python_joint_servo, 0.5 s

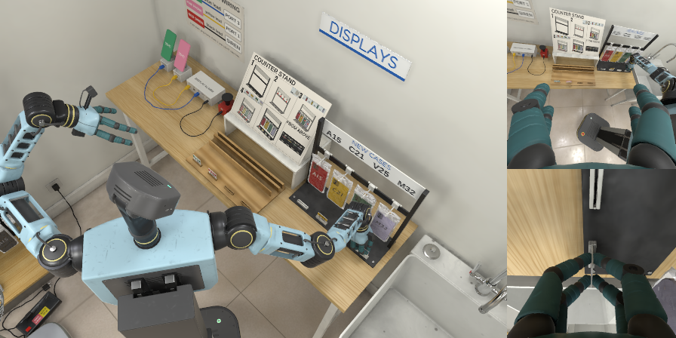R joints -24 53 25 53 44 -71 12, 137 -730 53, -27 -20 -94, 61 -80 -1, 0, tips 19 -5 130, 19 8 130, -19 6 131, -19 -7 131. L joints 95 41 -39 109 -69 90 -65, 383 52 666, 22 -71 -67, -85 -48 23, 112, tips 19 66 131, 19 -66 131, -19 -66 131, -19 66 131. Torso joints 902. Base. Camera -443 -176 1587, 55 -11 -83, -18 -98 1
right.servo_j([-0.425, 0.930, 0.436, 0.919, 0.766, -1.234, 0.213])
right.gripper.move(0.000)
right.move_thumb(0.019, -0.005, 0.130)
right.move_index(0.019, 0.008, 0.130)
right.move_middle(-0.019, 0.006, 0.131)
right.move_ring(-0.019, -0.007, 0.131)
left.servo_j([1.657, 0.709, -0.686, 1.908, -1.200, 1.578, -1.133])
left.gripper.move(0.112)
left.move_thumb(0.019, 0.066, 0.131)
left.move_index(0.019, -0.066, 0.131)
left.move_middle(-0.019, -0.066, 0.131)
left.move_ring(-0.019, 0.066, 0.131)
torso.move(0.902)
base.move(0.000, 0.000, 0.000)

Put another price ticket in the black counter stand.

right.servo_j([-0.427, 0.922, 0.486, 0.866, 0.832, -1.202, 0.118])
right.move_thumb(0.019, 0.005, 0.125)
right.move_index(0.019, -0.010, 0.120)
right.move_middle(-0.019, -0.013, 0.120)
right.move_ring(-0.019, 0.012, 0.120)
